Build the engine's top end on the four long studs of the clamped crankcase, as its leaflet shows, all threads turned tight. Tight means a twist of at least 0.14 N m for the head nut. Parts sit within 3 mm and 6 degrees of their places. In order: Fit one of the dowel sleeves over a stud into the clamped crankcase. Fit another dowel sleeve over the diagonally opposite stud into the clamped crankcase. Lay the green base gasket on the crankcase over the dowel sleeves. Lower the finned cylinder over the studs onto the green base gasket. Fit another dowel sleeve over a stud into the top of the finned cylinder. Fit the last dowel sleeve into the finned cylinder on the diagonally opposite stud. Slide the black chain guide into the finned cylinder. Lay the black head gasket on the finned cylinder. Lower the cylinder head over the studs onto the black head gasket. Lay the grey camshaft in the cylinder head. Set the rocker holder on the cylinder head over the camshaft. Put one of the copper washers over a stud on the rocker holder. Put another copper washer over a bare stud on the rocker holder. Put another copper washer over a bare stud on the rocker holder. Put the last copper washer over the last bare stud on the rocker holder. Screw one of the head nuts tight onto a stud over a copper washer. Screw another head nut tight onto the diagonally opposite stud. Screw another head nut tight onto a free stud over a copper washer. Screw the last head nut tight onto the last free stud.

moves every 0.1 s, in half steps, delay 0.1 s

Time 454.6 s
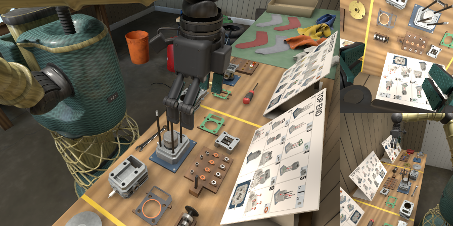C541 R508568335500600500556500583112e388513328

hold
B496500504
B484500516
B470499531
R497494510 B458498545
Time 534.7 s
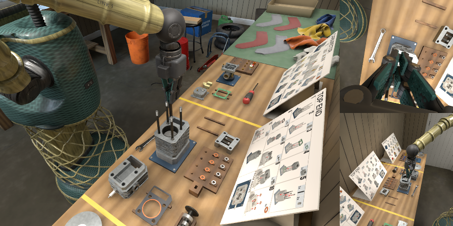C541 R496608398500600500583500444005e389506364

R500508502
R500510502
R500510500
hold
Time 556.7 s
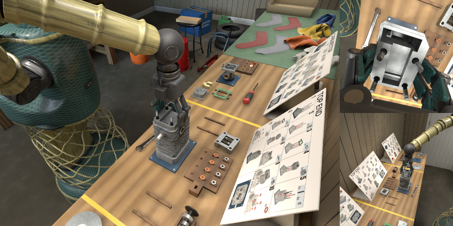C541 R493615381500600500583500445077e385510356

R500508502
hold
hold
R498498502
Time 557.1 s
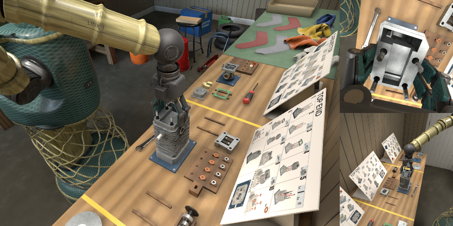C541 R493615381499600500583501445077e386510356

R498492502
R498492500
hold
R500492502
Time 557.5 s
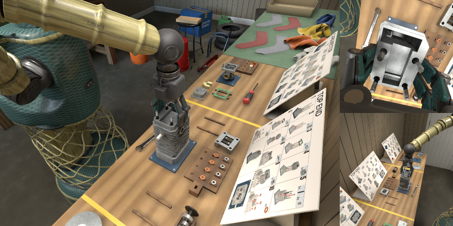C541 R493615381499600500583501445077e385510356

R500492504
R501492506
Re502504496
R500492502
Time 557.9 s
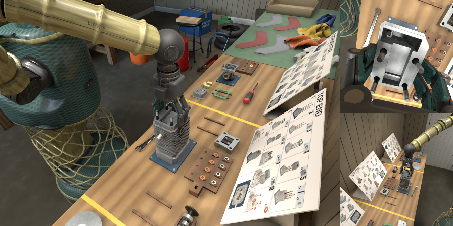C541 R494615381499600500583501445077e386510357

R498492500
R498492498
R500492498
R500494502
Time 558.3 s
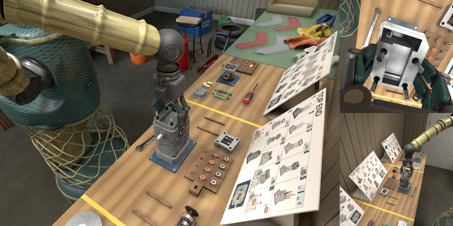C541 R493615381499600500583501445077e385510356

R498494504
R496492504
R496492504
R498492502
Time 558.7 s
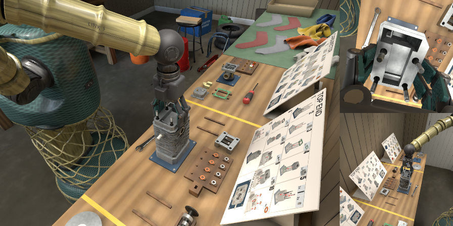C541 R493615381499600500583501445077e385510356

R500492502
R502494502
R500496502
R500498500
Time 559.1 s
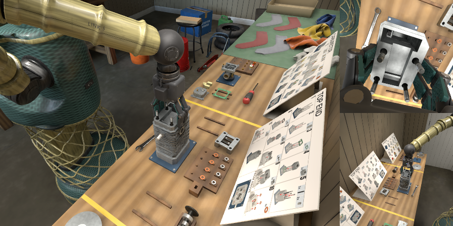C541 R493615381499600500583501445077e386510356

R498498500
R500496502
hold
hold
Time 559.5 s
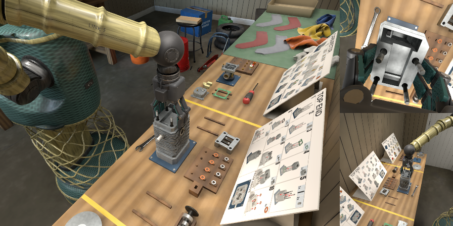C541 R493616381499600500583501445077e386510356

R498502502500500500521
hold
hold
hold
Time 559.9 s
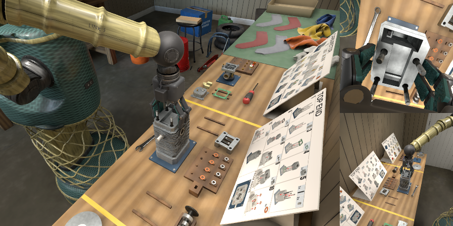C541 R493616381499600500583501445095e386510356

hold
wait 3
R502500500
hold
hold
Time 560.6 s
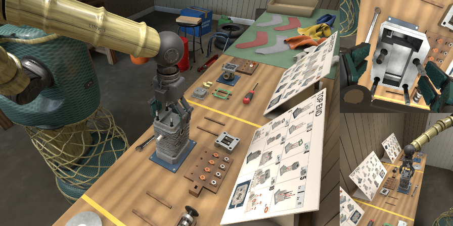C541 R493617381499600500583501445099e386511356

hold
R500482502
R500460500500498500503e486494501
R501434490500492500500e477496494
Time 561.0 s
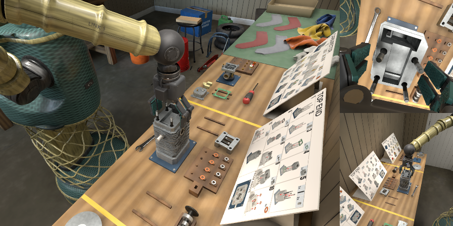C541 R494614381499600500583501445099e386510356

R503422474500482500508e473500487
R506438444500464500500e476520463
R509470416500446500500e484542440
R510518405500438502500e497558429
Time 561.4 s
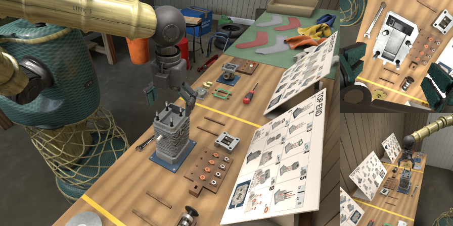C541 R494600372500600500593500463108e380511352

R510558405500436500500e505566428
R511576409500438500500e507570434
R509576408498438500500e506570438
R509576410498438500500e506570442
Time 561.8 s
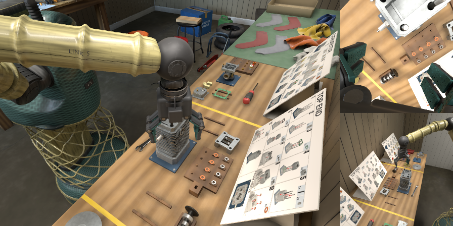C541 R497612352499600501599501511108e381525337

R509574410498440500500e505568448
R509576410500440500500e505568454
R509576410500440500500e506566458
R509572414498442498500e506562464
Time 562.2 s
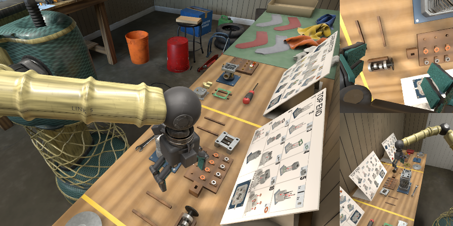C541 R499628332499600501584501555108e382541325

R508564422498448498500e505556470
R506548442498460500500e506542479
R504534458498470500500
R502520476498482498500
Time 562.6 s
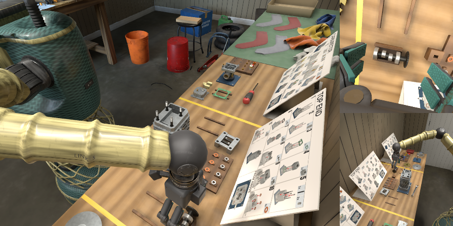C541 R501641316499600501559500580108e384553319

R501512488498492498500
R500504496500496500500
hold
hold
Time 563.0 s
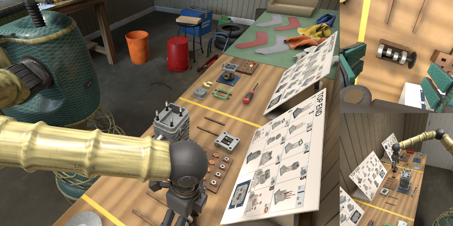C541 R501643314499600501554500584108e385555317

hold
hold
R500514500498502500494
R500528500498504500500
R500534502
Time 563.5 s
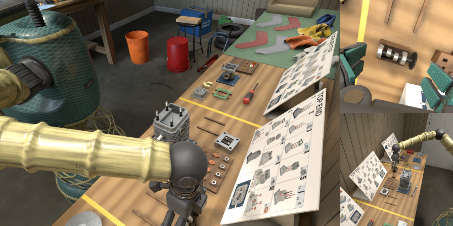C541 R501645313499600500555501584103e385555317

R500534502
R500530502
R500526502e503516494
R500514502
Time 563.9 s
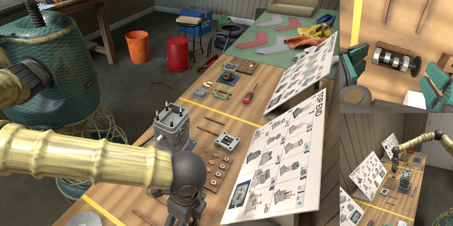C541 R501653314499600500555501583102e387557317

hold
R500498500
R500498502500500500478
hold
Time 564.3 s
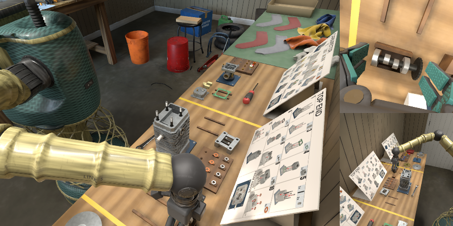C541 R501654314499600500555501583102e387559316

hold
hold
hold
hold
R500478500
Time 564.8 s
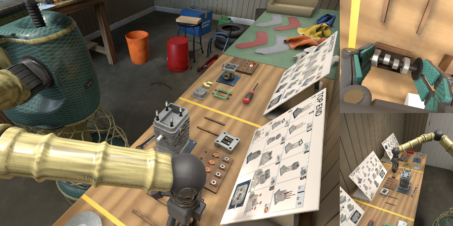C541 R501654314499600500555501583086e387559316

R500454502
R498422516
R497400534e483462512
R496392554e482458516
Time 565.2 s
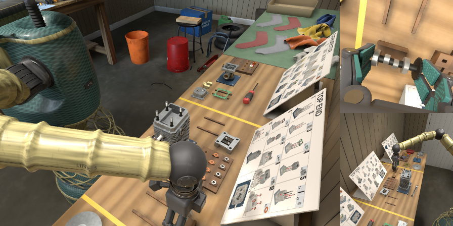C541 R501642315500600500555500583086e385555318

R495392568e484452520
R494392574e487450525
R492392576e489448529
R492394578e491450531
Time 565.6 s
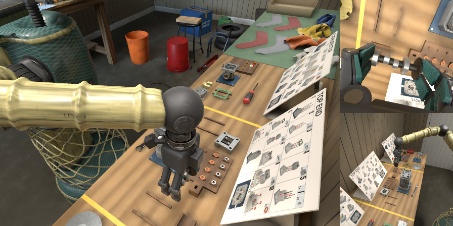C541 R499619330500600499555501583085e381545322

R494398582e493452531
R493410592e497454532
R491424604e500454534
R488450615e504456537
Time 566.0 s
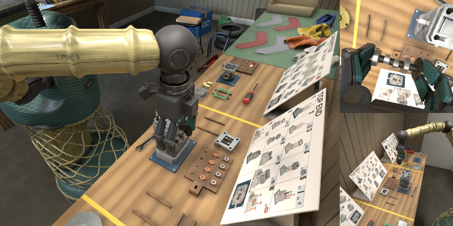C541 R497599348500600499555501583085e379534329

R487474623e508462535
R489494624e515468534
R490512616e521474530
R492538578e519492514
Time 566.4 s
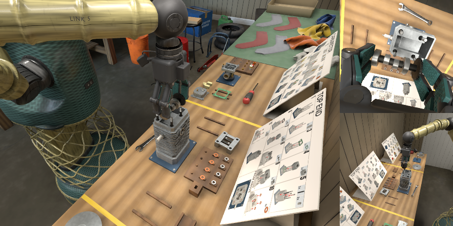C541 R495595374500600499555501583085e381525336

R497558534e516508500
R499554508e513514493
R500534502e507512493
R500514502
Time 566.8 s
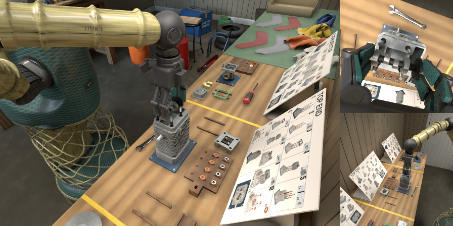C541 R494606381499600500555501583086e384525338

R498506502
hold
R500500500
hold
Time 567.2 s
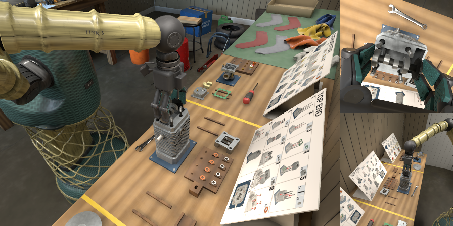C541 R494608381499600500555501583085e385526337

hold
R500500502
R502504502
R502506502
R500506502
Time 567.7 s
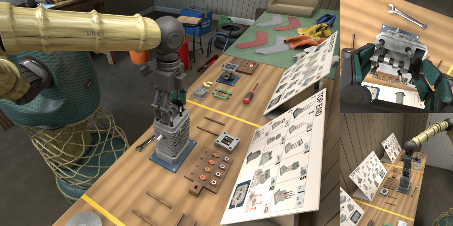C541 R494608382499600500555501583085e385526337

R500506502
R500506502
R500508500
R500508500
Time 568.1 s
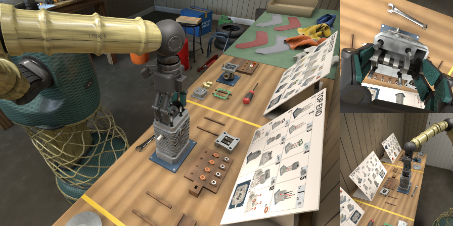C541 R494610382499600500555501583085e385527337

R500506500
R500506502
R500504502
hold
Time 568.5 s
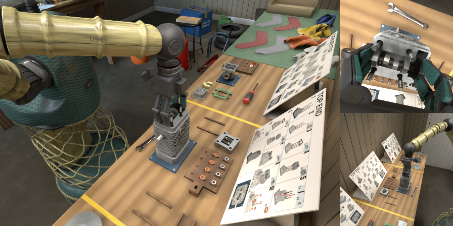C541 R494612382499600500555501583085e386527337

hold
R500502500500500500513
hold
hold
hold
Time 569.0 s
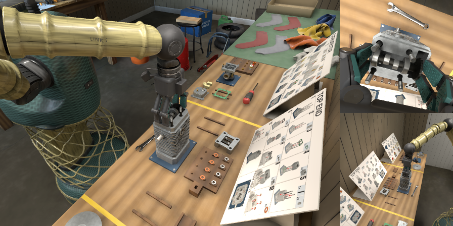C541 R494613382499600500555501583098e386527337

hold
hold
R500480502
R502456502e494492503
R508430503500492500500e495488508
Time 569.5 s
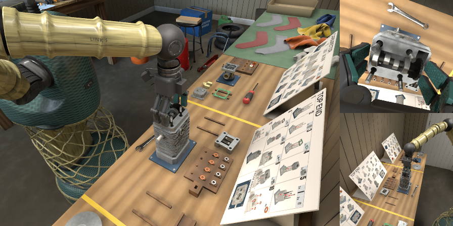C541 R494611382499600500555500583099e386527337

R522422504500482500500e507488515
R550456507500462500500e539506514
R575506510500442500500e573528510
R588558509500434502500e588546503
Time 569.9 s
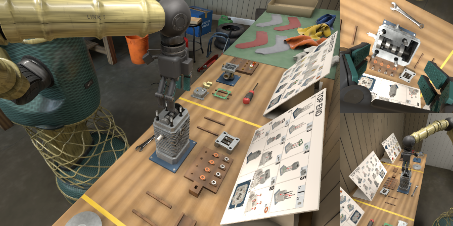C541 R499598383500600500542500591099e388526340

R586586509500434500500e590558501
R583596511500434498500e588564503
R581594510500434498500e586566507
R583596511500434498500e584568509
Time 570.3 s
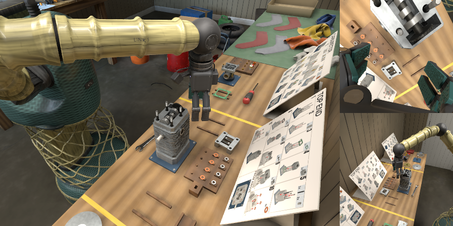C541 R518613384499600500493500600099e408537341

R583596511500434498500e583572513
R579594510500436498500e579572518
R573586512500442498500e570568521
R559568508498454496500e554554518
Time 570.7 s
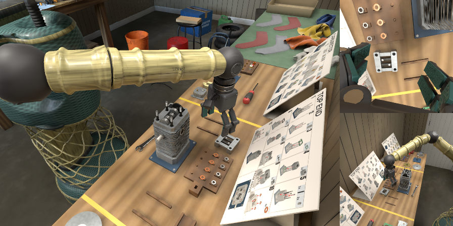C541 R536633387498600500446499584099e426553344

R542548506498468496500e537538512
R524530504500480498500
R514518503500488498500
hold
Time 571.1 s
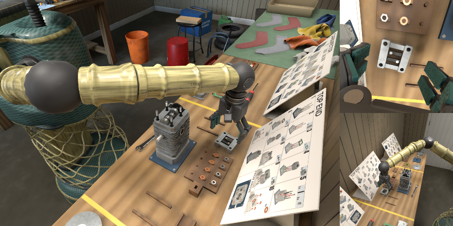C541 R545645388499600500426499567099e435562348

hold
hold
R502516502500500500495
R502532502500500500491
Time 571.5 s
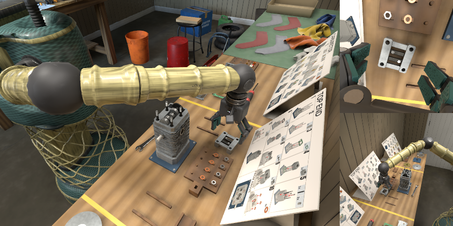C541 R546646388500600500425500566099e436562348

R502540502
R500538500
R500534502
R500526502e506518497
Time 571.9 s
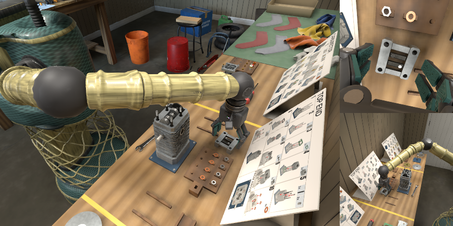C541 R547653388500600500425500566090e437565348

R500514502
R500504500
hold
R500498500500500500477
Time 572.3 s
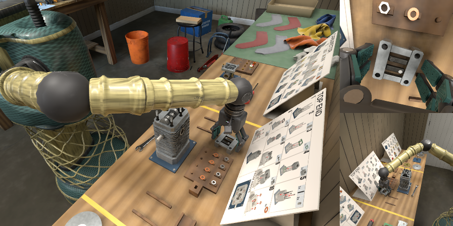C541 R547657389500600500425500566090e438568348

hold
hold
hold
hold
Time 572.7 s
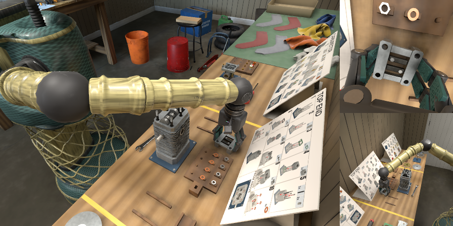C541 R547657389500600500424499566071e438568347

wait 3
R500480500
R498456500
R488424501500498500500
R476402500e469456491
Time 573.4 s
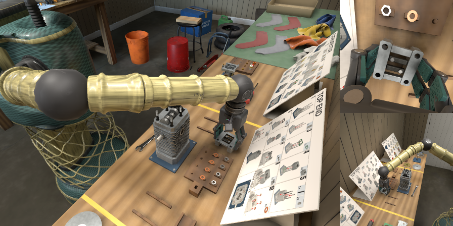C541 R547653388500600500425500566071e437565348

R460390494500498500500e454452481
R449388491500496500500e444448478
R443386492500496502500e442446482
R440386494500496502500e441448484
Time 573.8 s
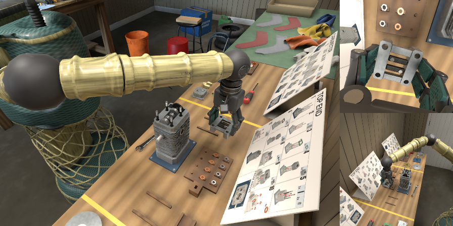C541 R539631387501600500423500564071e427555344

R441388492500496502500e441452484
R439390492500496502500e439456484
R425402490500496502500e430462477
R409420487500494502500
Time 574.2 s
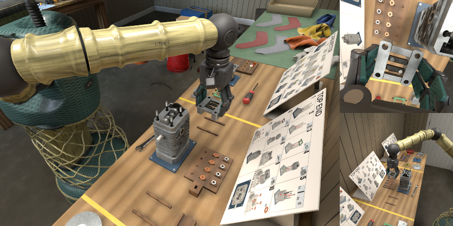C541 R526606385500600500421500562071e414544340

R393448485502492502500
R387476484502492502500e405498450
R401496486500494502500e418510453
R425506488500496502500
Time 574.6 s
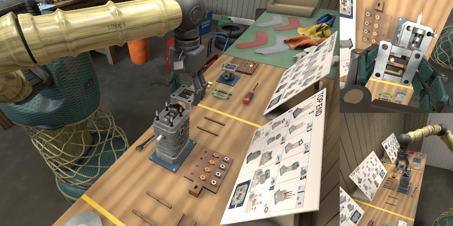C541 R503594381501600500418500557071e394540331

R458514496
R484518500502498502500
R498518502
R500512500
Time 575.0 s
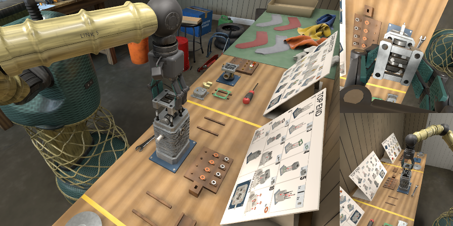C541 R493597380500600500417500555071e385542326

hold
hold
hold
hold
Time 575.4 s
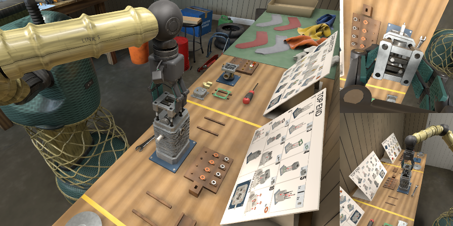C541 R493599380500600501417499555071e385542325

R500502502
R500506502
R500510502
R500510500
R500508500
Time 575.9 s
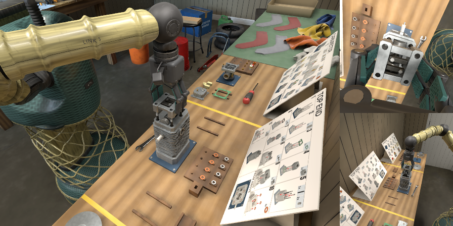C541 R493600380500600501417499555071e385543325

R500508500
R500508502
R500508502
R500508502
